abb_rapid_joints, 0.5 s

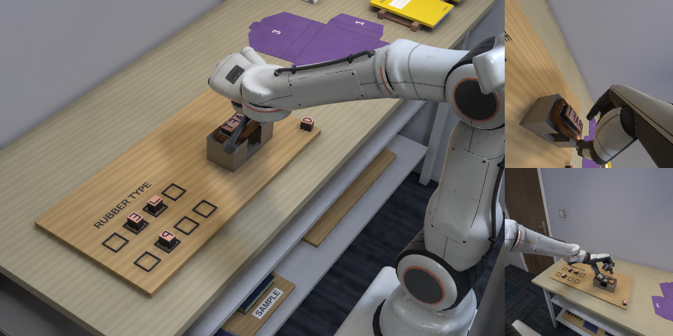R joints 5 -5 129 -92 39 49, 565 -201 127, 1 -63 -78, 97 -18 16, 31, tips 21 30 176, 21 104 178, 9 62 104, -14 58 92, -31 56 83. Torso joints 374. Base. Camera -112 888 1106, 39 -63 -67, -83 -55 4
MoveAbsJ [5.1,-5.2,129.2,-92.3,39.4,49.4], vmax, fine, tool0;
g_MoveTo 31.4;
Set_thumb [21.1,29.8,176.4];
Set_index [21.3,103.5,178.4];
Set_middle [9.0,61.6,104.1];
Set_ring [-13.7,57.7,91.8];
Set_little [-30.9,56.3,82.8];
Set_torso [374.2];
Set_base [0.0,0.0,0.0];

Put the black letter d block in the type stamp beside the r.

MoveAbsJ [3.2,-3.6,130.4,-104.5,54.7,70.6], vmax, fine, tool0;
g_MoveTo 31.3;
Set_thumb [21.3,29.9,176.4];
Set_index [21.1,103.1,178.4];
Set_middle [8.7,61.7,105.3];
Set_ring [-13.7,56.7,93.8];
Set_little [-29.5,55.4,84.4];
Set_base [-0.2,0.0,0.0];
